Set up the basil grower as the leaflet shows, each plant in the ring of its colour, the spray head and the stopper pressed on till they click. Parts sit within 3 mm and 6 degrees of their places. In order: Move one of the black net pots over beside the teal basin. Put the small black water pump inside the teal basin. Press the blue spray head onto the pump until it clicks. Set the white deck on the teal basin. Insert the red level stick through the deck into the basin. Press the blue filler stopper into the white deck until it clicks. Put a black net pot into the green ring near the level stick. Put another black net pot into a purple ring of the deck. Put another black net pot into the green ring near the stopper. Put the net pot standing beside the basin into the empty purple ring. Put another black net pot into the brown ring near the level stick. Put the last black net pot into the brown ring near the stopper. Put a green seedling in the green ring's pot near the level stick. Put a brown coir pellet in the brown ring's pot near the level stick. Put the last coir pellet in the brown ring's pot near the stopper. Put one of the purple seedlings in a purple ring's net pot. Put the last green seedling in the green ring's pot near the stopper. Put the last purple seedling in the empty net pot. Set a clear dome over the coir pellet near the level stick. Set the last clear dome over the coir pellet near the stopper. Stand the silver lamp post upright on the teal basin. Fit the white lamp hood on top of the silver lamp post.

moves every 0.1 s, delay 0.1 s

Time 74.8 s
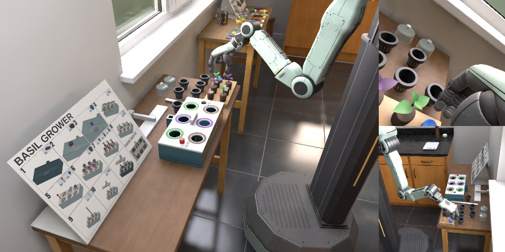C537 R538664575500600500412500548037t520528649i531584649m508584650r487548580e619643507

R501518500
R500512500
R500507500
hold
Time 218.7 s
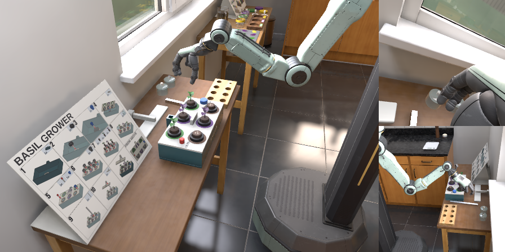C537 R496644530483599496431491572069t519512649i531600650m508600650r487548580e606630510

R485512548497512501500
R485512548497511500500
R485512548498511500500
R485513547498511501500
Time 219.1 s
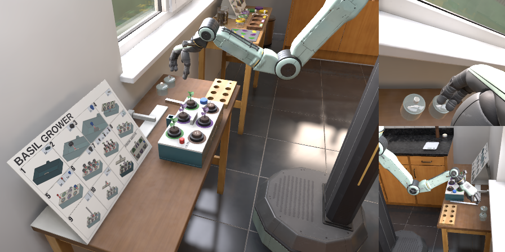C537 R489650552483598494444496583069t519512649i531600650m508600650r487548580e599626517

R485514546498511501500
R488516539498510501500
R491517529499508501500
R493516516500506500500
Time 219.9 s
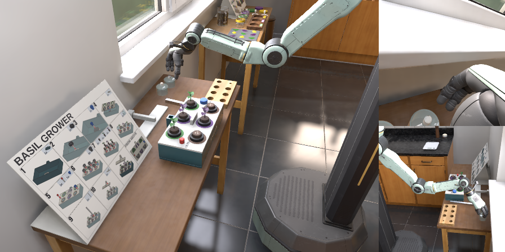C537 R481662576481598493464500593069t519512649i531600650m508600650r487548580e588618527

R499500500500500500500
R499500500
R499501500
R495507501
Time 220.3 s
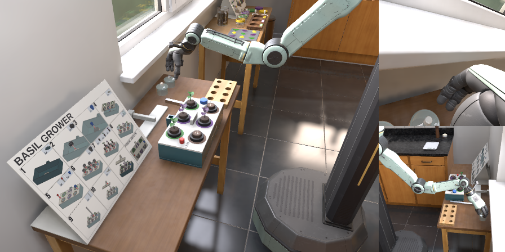C537 R481662576481598493464500593069t519512649i531600650m508600650r487548580e588618527

R490514503
R490521501
R493524499
R496519498
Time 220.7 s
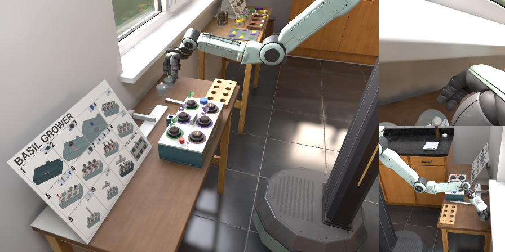C537 R477669576481598493464500593069t519512649i531600650m508600650r487548580e585616528

R498513499
R500506500
R500502500
hold
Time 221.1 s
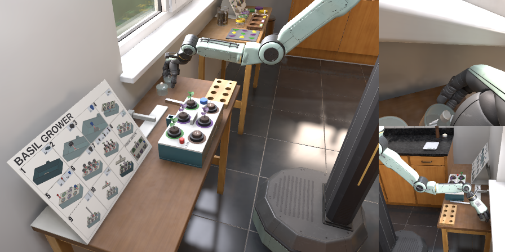C537 R476674576481598493464500593069t519512649i531600650m508600650r487548580e584615528

hold
Rt500502500i500498500m500498500
Rt500505500i500495500m500495500
Ri500495500m500495500
Rt500505500i500495500m500495500
Rt500504500i500495500m500495500
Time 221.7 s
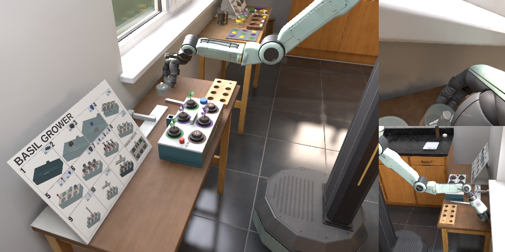C537 R476674576481598493464500593062t519515649i531596650m508596650r487548580e584615528

Rt500504500i500495500m500495500
Rt500504500i500495500m500495500
Rt500499500i500495500m500499500
Rt501500500i500499500m500499500
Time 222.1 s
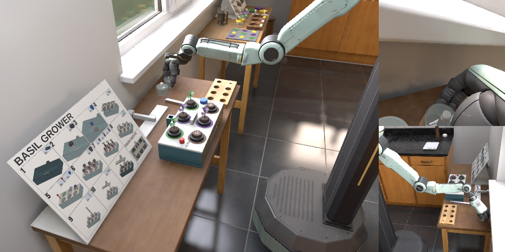C537 R476674576481598493464500593053t519518649i531590650m508591650r487548580e584615528

Rt501505500i500499500m500498499r500500499
Rt501510499i500498500m500496499r500500497
Rt500512498i500496499m500495498r500500496
R500498500t500510499m500495499
R501489499500499500500t500510499i499494499m500493499r500500497
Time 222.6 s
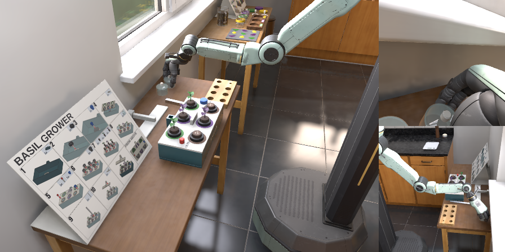C537 R476674576481598493464500593051t520520649i531590650m508591650r487548577e584615528

R501478496499498500500r500500497
R503467488500496500500r500500497
R505461478500494500500t501511499r500501497
R507462469500494500500r500501497
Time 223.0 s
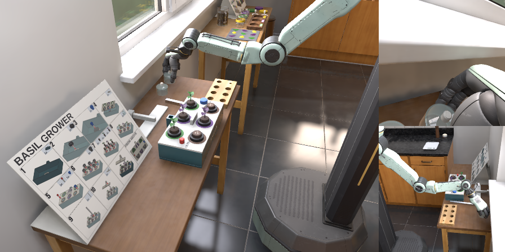C537 R476667575481598492462500592050t519520649i531589650m508590650r487548574e586616527

R509466462500493499500
R510471457499493499500r500501497
R510475454499493499500
R511478453500492499500
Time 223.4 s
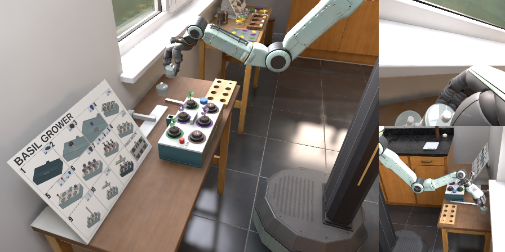C537 R481650558481598490452499588050t520520649i531589650m508590650r487550570e590621521

R512481452500493499500r500502499
R511483451499493499500
R511484451499493499500
R512485450499493500500
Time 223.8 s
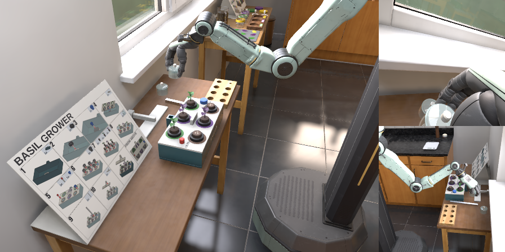C537 R486641536483598489443499582050t520520649i531589650m508590650r487552568e594624513

R512487450499492500500
R512489449500492499500
R512489449500493499500
R512490449499493499500
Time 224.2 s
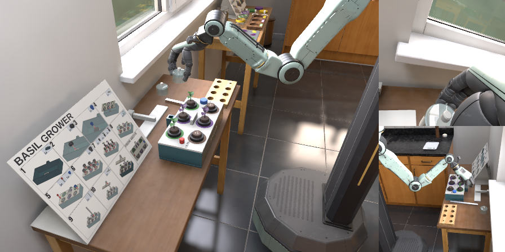C537 R491635514484598487434499575050t520520649i531589650m508590650r487552568e597626506

R512491449499493499500
R512492448499493499500
R512493448499492500500
R512495449500492500500
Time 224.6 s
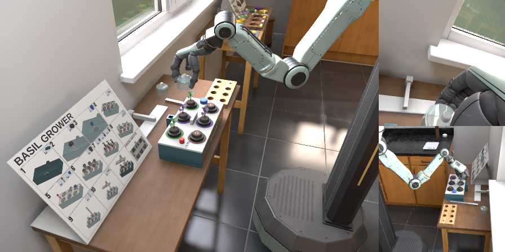C537 R496631494485598486428499569050t520520649i531589650m508590650r487552568e598626497

R512498449500493499500
R512500449499493499500
R512504450499493500500
R511512451500493500500
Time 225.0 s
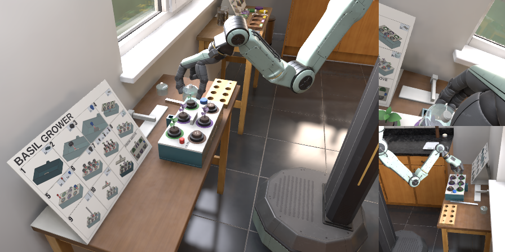C537 R502629468488598484420500560050t520520649i531589650m508590650r487552568e600625489

R511520456500493500500t500511498
R508527468499494500500
R505531480499495500500
R502527491499496500500
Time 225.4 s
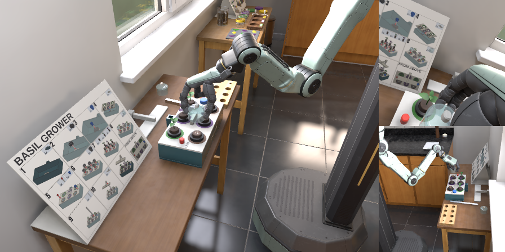C537 R507638449489598483414499551050t519520648i531589650m508590650r487552568e605627484

R501518498
R500509501
hold
R500500500
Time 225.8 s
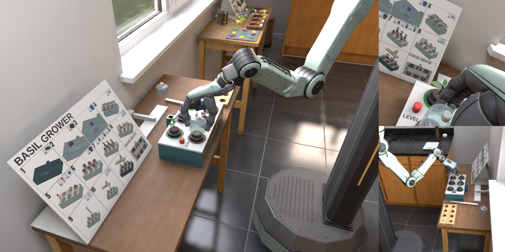C537 R507646447490598482412500548050t519520648i531589650m508590650r487552568e609629486

hold
R500500500
R499504500501500500500
R498509500501501499500
R498512500501501499500
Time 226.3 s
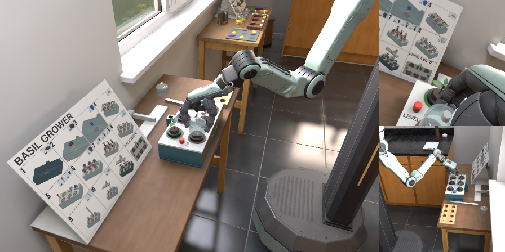C537 R507648447490598483412499548050t519520648i531589650m508590650r487552568e609629486

R499514500
R500514500
R501511500
R501507501
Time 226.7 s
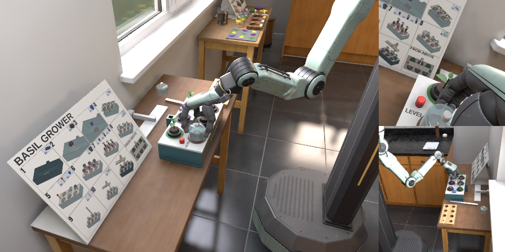C537 R507654447491598484413500549050t519520648i531589650m508590650r487552568e610629486

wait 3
Rt500505500i500498500m500497500
Rt500501500i500499500m500499500
Rt500499500i500501500m500501500
hold
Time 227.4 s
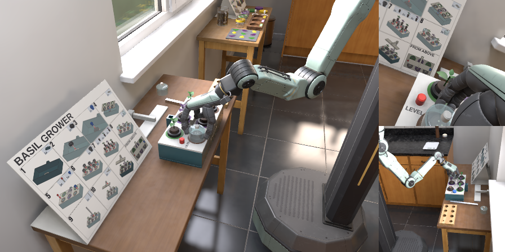C537 R507655447490598484413500549052t519519649i531589650m508590650r487552568e610629486

Rt500499500i500501500m500501500
Ri500502500m500501500
Rt500495500i500505500m500506500r500500501
Rt500492500i500509500m500510499r500498505
Rt500494500i500508500m500508499r500497508
Rt500498500r500497508
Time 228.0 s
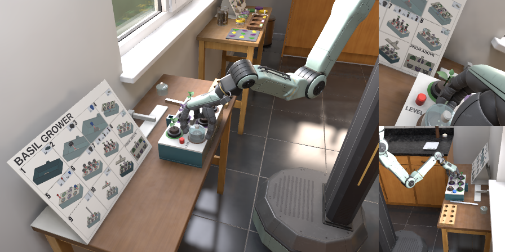C537 R507655447491598484413500549066t519512649i531597650m508599650r487551571e610629486

Rr500499506
Rr500500504
R500494500
R500482500
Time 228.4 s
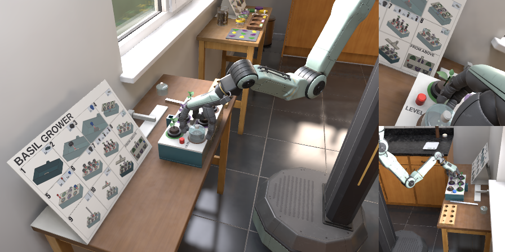C537 R507655447491598484413500549070t519511648i531600650m508601649r487549578e610629486

R499470503501498501500
R497460509503494501500
R493461521505490500500
R489472536507486500500
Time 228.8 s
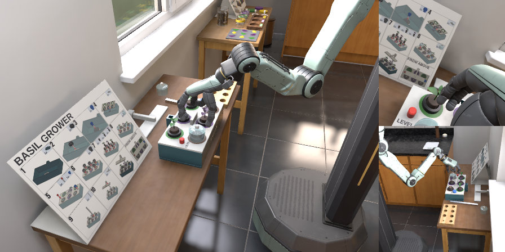C537 R506642449490598485411498545070t519512648i531600650m508601649r487549579e607628485

R486484547508484501500
R484491551507484502500
R484497551507484502500
R485501550508484501500
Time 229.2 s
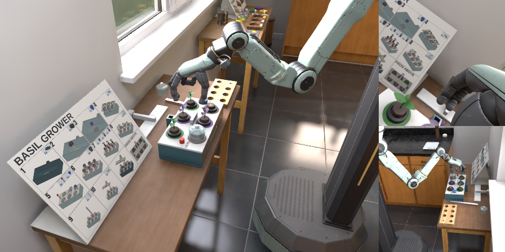C537 R499633471491599495402492519070t519512648i531600650m508601649r487549579e603628493

R486504550509484501500
R485505551508484502500
R485507551508483502500
R485507551508484502500
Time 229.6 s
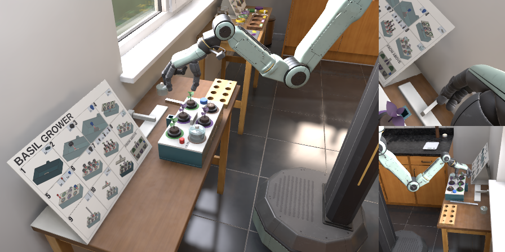C537 R493635494489599505401489492070t519512648i531600650m508601649r487549579e601628503

R486508551508484502500
R486508550508484502500
R485509550508484502500
R486511550508484502500
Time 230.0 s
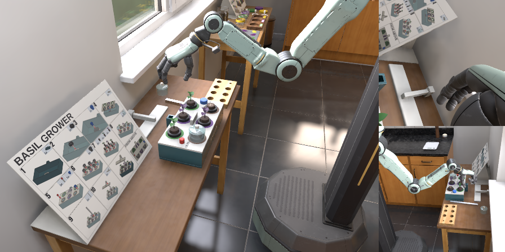C537 R486639517484598514407490466070t519512648i531600650m508601649r487549579e598626513

R486512550508484502500
R486513550508484501500
R486515549508484502500
R487520547508483502500
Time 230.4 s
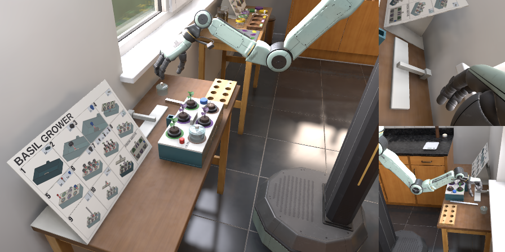C537 R480644537479596520417493445070t519512648i531600650m508601649r487549579e592621524

R490527536508484502500
R495534520507486502500
R498533507505490501500
R498524501503494501500
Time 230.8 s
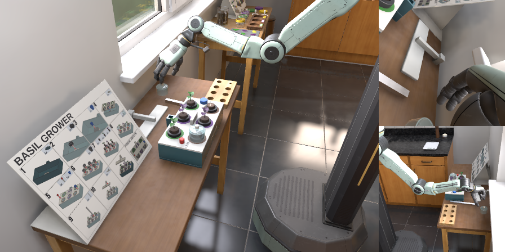C537 R475658554470592525434499425070t519512648i531600650m508601649r487549579e587616533

R498514500502497501500
hold
hold
hold
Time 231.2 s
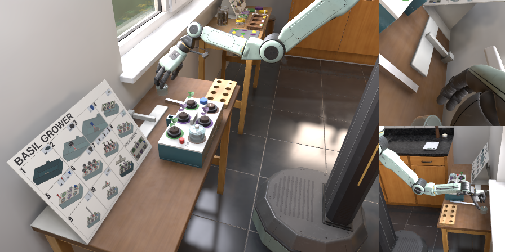C537 R474663554468591526437500422070t519512648i531600650m508601649r487549579e587615533

hold
hold
R494507502
R488515505
R488520506
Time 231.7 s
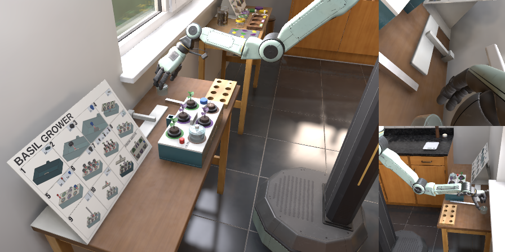C537 R473664554468591526437500422070t519512648i531600650m508601649r487549579e586615533

R491522506
R494518505
R497511504
R499505502
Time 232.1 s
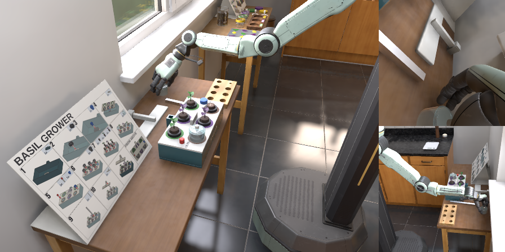C537 R469674557469591525437500422070t519512648i531600650m508601649r487549579e581610536

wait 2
R500500500
hold
Rt500504500i500497500m500497500
Rt500506500i500495500m500495500
Ri500495500
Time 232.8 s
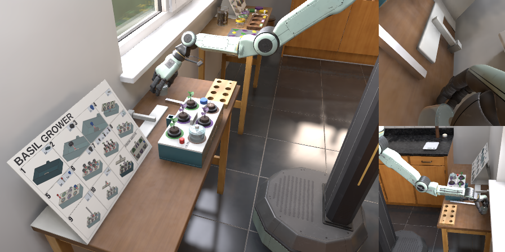C537 R468674557468591526437500422069t519512649i531599650m508600649r487549579e581609536

Rt500505500i500495500m500495500
Rt500504500i500495500m500495500
Rt500504500i500495500m500495500
Rt500504500i500495500m500495500
